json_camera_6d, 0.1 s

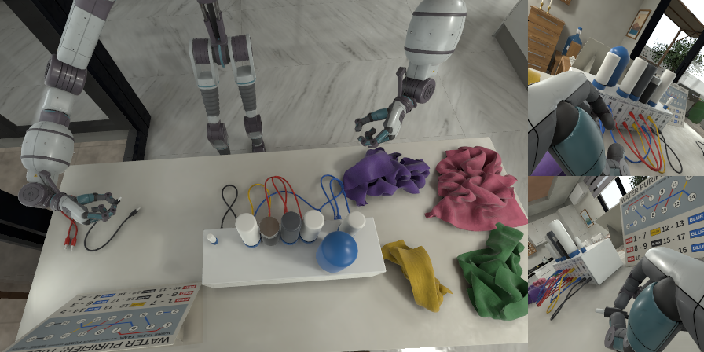R -520 98 974, 85 -16 50, 46 70 -55, 0, tips 25 46 133, 27 74 136, 9 56 78. L 306 -133 912, -87 32 38, -4 -81 58, 12, tips 25 -36 133, 26 -81 135, 9 -54 93. Base. Camera 970, -5 -43 -90
{"right": {"position": [-0.520, 0.098, 0.974], "rotation": [0.261, -0.701, -0.664, 0.456, 0.696, -0.555], "gripper": 0.000, "thumb": [0.025, 0.046, 0.133], "index": [0.027, 0.074, 0.136], "middle": [0.009, 0.056, 0.078]}, "left": {"position": [0.306, -0.133, 0.912], "rotation": [-0.491, -0.490, -0.720, -0.044, -0.812, 0.582], "gripper": 0.012, "thumb": [0.025, -0.036, 0.133], "index": [0.026, -0.081, 0.135], "middle": [0.009, -0.054, 0.093]}, "base": [0.000, 0.000, 0.000]}

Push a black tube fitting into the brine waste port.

{"right": {"position": [-0.519, 0.099, 0.974], "rotation": [0.263, -0.700, -0.664, 0.454, 0.697, -0.555], "gripper": 0.000, "thumb": [0.026, 0.056, 0.128], "index": [0.028, 0.064, 0.131], "middle": [0.009, 0.056, 0.078]}, "left": {"position": [0.306, -0.133, 0.912], "rotation": [-0.491, -0.489, -0.720, -0.046, -0.812, 0.583], "gripper": 0.012, "thumb": [0.025, -0.036, 0.133], "index": [0.025, -0.081, 0.135], "middle": [0.009, -0.054, 0.093]}, "base": [-0.047, 0.010, -0.001]}
